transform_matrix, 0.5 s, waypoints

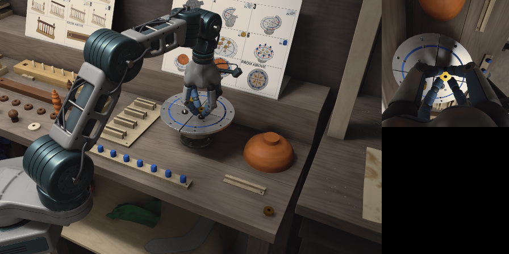R 604 160 146, 0 0 -100, -97 -23 0, 19, tips 0 -19 157, 19 0 157, 0 20 157, -19 0 157. Base. Camera 306 -744 786, 22 77 -60, 96 -28 0
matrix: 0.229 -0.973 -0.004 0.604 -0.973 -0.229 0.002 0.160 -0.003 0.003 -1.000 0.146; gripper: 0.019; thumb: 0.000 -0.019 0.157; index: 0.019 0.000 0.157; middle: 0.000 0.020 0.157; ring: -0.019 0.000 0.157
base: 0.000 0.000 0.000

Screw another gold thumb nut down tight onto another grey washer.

matrix: 0.228 -0.974 -0.003 0.605 -0.974 -0.228 0.003 0.160 -0.004 0.003 -1.000 0.137; gripper: 0.004; thumb: 0.000 -0.007 0.151; index: 0.003 0.000 0.149; middle: 0.000 0.000 0.148; ring: -0.002 0.000 0.148
